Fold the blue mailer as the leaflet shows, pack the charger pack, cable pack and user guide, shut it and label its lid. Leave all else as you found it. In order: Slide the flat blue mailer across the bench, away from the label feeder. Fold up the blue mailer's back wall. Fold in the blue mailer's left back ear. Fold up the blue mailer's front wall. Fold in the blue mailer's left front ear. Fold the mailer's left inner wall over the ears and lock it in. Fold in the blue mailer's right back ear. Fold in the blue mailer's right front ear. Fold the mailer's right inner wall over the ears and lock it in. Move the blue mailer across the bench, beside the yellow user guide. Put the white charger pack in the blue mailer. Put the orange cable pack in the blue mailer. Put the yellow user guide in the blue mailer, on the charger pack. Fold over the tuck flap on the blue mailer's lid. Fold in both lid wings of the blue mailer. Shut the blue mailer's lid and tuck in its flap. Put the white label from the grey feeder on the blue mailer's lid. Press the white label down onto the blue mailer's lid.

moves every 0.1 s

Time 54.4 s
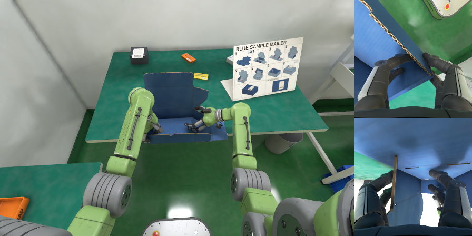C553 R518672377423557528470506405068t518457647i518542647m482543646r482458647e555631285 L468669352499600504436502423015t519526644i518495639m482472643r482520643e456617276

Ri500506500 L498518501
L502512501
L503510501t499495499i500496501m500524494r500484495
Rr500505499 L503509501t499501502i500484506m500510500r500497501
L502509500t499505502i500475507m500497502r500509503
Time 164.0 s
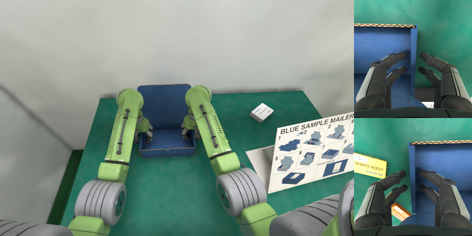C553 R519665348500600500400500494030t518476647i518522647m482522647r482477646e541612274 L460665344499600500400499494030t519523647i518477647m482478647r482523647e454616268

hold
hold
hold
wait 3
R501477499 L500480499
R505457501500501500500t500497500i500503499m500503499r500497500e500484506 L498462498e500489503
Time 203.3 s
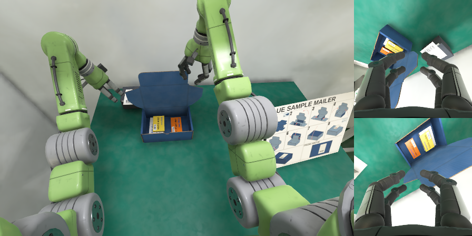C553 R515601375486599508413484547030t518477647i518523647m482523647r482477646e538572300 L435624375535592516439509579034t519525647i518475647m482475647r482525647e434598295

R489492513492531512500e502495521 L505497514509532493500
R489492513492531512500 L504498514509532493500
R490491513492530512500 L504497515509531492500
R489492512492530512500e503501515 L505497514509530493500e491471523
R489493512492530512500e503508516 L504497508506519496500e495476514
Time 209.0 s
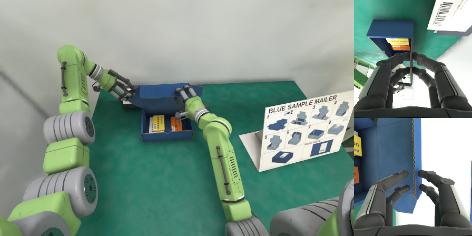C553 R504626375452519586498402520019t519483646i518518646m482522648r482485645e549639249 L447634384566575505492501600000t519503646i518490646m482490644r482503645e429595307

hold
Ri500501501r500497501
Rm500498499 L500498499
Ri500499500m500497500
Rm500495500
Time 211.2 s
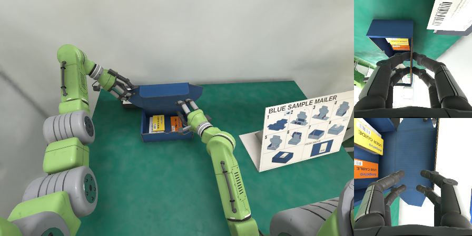C553 R507634363451525584485403521032t519476646i518524646m482514644r482476646e551639237 L447633384566575505492501600000t519503646i518490646m482489644r482503645e429594308

R519489497498490469500t500499500m500509502
R519489501498489468500m500510502 Lr500480489
R518489501498489469500
R518488500498490469500m500504501
R518488499498490468500
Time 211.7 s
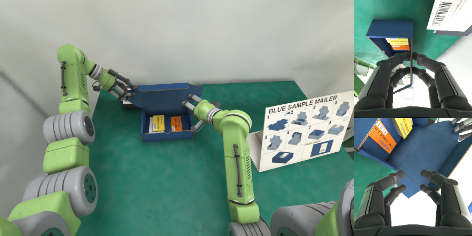C553 R515630362457550575438423516034t519475647i518524646m482523646r482475647e549635249 L447634384566575505492501600000t519503646i518490646m482489644r482503645e429594307

R518488499498490468500
R517490500497489469500
R517490501498488469500
R517490503499486470500
R517491505499483473500
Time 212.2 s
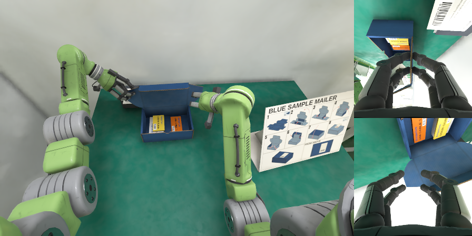C553 R524625362477570567405468501034t519475647i518524646m482525646r482475647e547629262 L447634384566575505492501600000t519503646i518490646m482489644r482503645e429594307

R516492508499479476500
R514494512500475481500
R511496516500471487500
R510497519499469492500
R509498520498467496500
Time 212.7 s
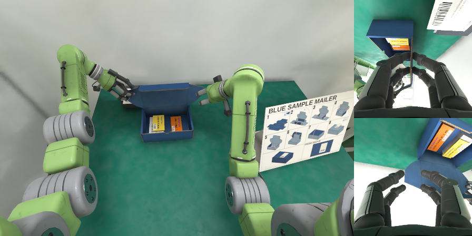C553 R531622369475578557409501459034t519475647i518524646m482525646r482475647e549623276 L447634384566575505492501600000t519503646i518490646m482489644r482503645e429594307

R508498521498467498500
R507499521498468498500
R506498521499468498500
R506499520498467498500
R506498521498467498500
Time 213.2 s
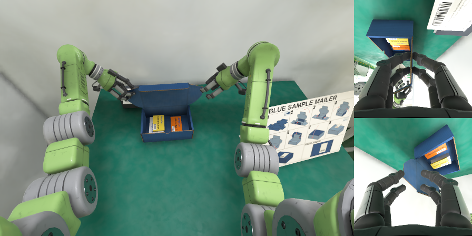C553 R534622379452582532446502416034t519475647i518524646m482525646r482475647e556609296 L447634384566575505492501600000t519503646i518490646m482489644r482503645e429594307

R505499521498468498500
R505499522498468497500
R505499521499468497500
R504497516499475498500
R502498506500487499500
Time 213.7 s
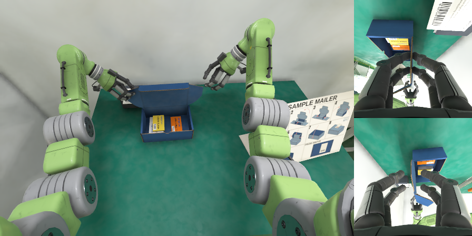C553 R536622390446584496505499400034t519475647i518524646m482525646r482475647e560587317 L447634383566575505492501600000t519503646i518490646m482489644r482503645e429595306

hold
hold
hold
hold
R499500499
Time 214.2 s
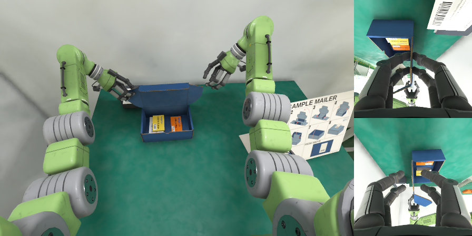C553 R536622391447585495508499400034t519475647i518524646m482525646r482475647e560586319 L447634384566575505492501600000t519503646i518490646m482489644r482503645e429595307

hold
R499499499
hold
hold
hold
R489511497500500505500 Lt500484491i500526486m500519491r500479488
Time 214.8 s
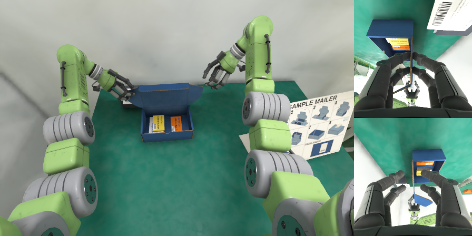C553 R536622391447585495508499400034t519475647i518524646m482525646r482475647e560586319 L447634383566575505492501600000t519503646i518490646m482489644r482503645e429594307

R478523496500499510500 Lt500483490i500528484m500521489r500477486
R472532495499499512500
R475527496500499511500t500503500i500498500m500497500r500503500
R484518497500500508500t500505500i500496500m500495500r500505500
Rr500505500
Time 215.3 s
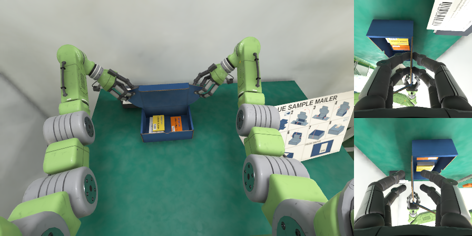C553 R525634390435575493510500400032t519476646i518524646m482524646r482476647e558597317 L447634383566575505492501600000t519503646i518490646m482490644r482503645e429594307

Rt500505500i500496500m500495500r500505500
Rt500505500i500496500m500495500r500505500
Rt500505500i500496500m500495500r500505500
Rt500505500i500496500m500495500r500505500
R500499498t500505500i500496500m500495500r500506500
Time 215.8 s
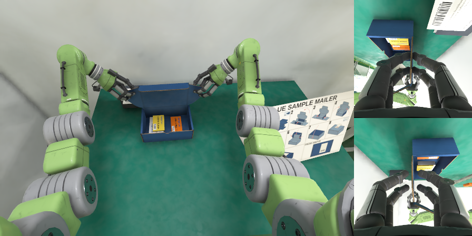C553 R524634390433574494509500400017t519485646i518517646m482516647r482484647e558597317 L447634384566575505492501600000t519503646i518490646m482490644r482503645e429595307

Rt500505500i500496500m500495500r500506500
Rt500505500i500496500m500495500r500506500
Rt500505500i500496500m500495500r500506500
Rt500505500i500496500m500495500r500506500
Rt500505500i500496500m500495500r500505499
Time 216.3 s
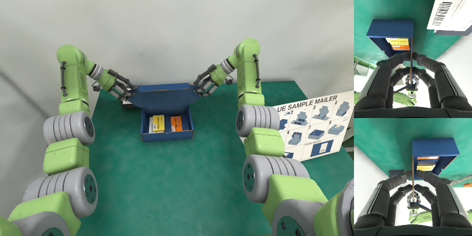C553 R524634390433574494509500400004t519492647i518512646m482509647r482492647e558597317 L447634383566575505492501600000t519503646i518490646m482490644r482503645e429595307

Rt499500500i500496501m500499500r500501500
Rt500499500i500496500m500500499r500501499
Rt500505498i500495498m500492497r500507497
Rt500514494i500486492m500481491r500519491
Rt500520489i500477486m500472485r500528484
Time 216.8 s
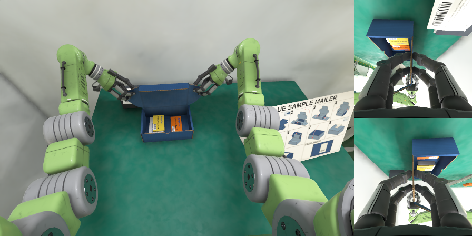C553 R524634390433574494509500400000t518493647i518509647m482509647r482493647e558597317 L447634383566575505492501600000t519503646i518490646m482490644r482503645e429594307

Rt500521488i500474484m500470482r500529482
Rt500519489
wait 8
R501499497500502500500 L500499497500499500500
R500499494500510500500 L500499493501491499500
R500499489500518501500 L501499487501481499500
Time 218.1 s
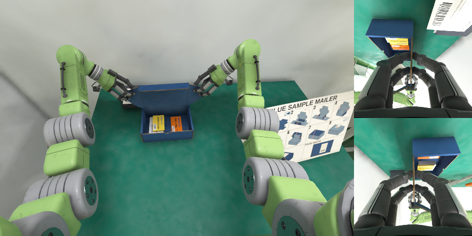C553 R524634390433574495507500400000t518495646i518508646m482508647r482495646e558600314 L447634383566575506491501600000t519503646i518490646m482490644r482503645e429597304

R500499485501523501500 L502498483501476499500
R499498484501525501500 L503498483501476499500
R497499486500525502500 L504498485501476498500
R496500489500524502500 L505500488501476498500
R495501490500524502500 L507501490501476498500
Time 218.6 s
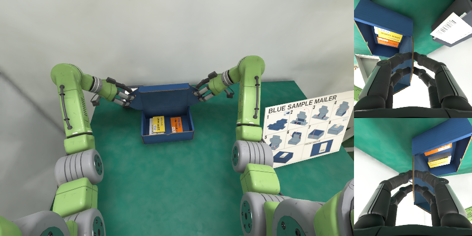C553 R524634385437573526463501407000t518495646i518508645m482508647r482495646e556617297 L448633377558573537447499585000t519504646i518491645m482489644r482503645e435614285

R494500489500524502500 L508500491501476498500
R493500489500524502500 L510499491501475498500
R492499489501524502500 L511499491501475498500
R490499490501524502500 L511499492501476498500
R489500491501525502500 L512500493502476499500
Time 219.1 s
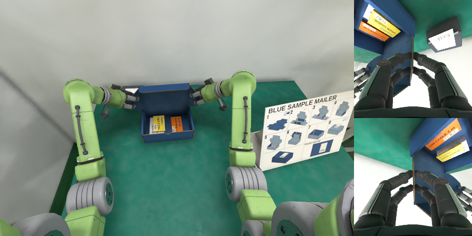C553 R521634380452571551427501431000t518495646i518508645m482508647r482495646e550627281 L451633374538572559416499555000t519504646i518491645m482490644r482503645e444623270

R489500493501525502500 L512500495502475499500
R489500494502524501500 L513500495502475499500
R488500494502524501500 L514500496502476499500
R487501494502524501500 L514501496502476499500
R487501494502524501500 L514501497502476499500
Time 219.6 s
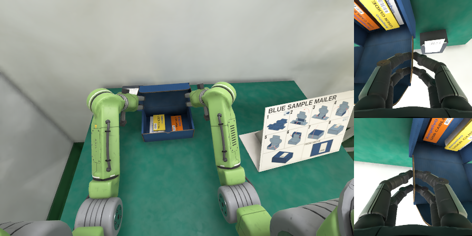C553 R517634378478569569405500469000t518495646i518508645m482507646r482495646e544631271 L456633372509570571401499514000t519504646i518491645m482490644r482503645e451628260

R487502493504523502500 L514502496504476499500
R488504490507521502500 L514504494507478499500
R490508487510517502500 L512508489510482499500
R494514481515510503500 L509514483516490500500
R498520476521503503500 L505520477521497501500
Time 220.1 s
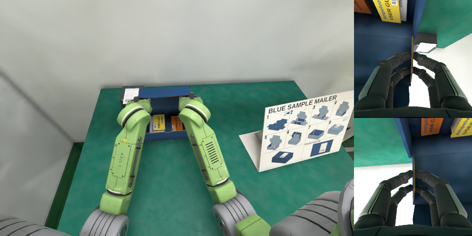C553 R513637373500558582400497502000t518495646i518508645m482507646r482494646e543636259 L461636368485558580402502480000t519504646i518491645m482490644r482503645e454632249

R500524475524499502500 L503524475524500502500t500481489i500526485
R501527477525498502500 L502527477525501502500
R502530481525498501500 L502530481525502503500
R501530485523497501500 L502530485523503504500
R499522491515497500500 L503522491515503503500
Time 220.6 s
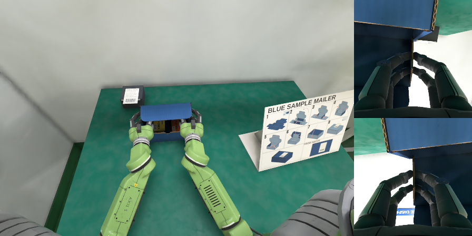C553 R514647364497519598400493498000t518495646i518508645m482507646r482495646e555644237 L461647359484519597402506483000t518504646i518491645m482490644r482503645e446640226

R498512496 L503512497
Rm500472484
hold
Lt500486492i500520489m500515493r500482490
Lt500495498i500507497m500505498r500493497
Lt500501500i500499500m500499500r500501500
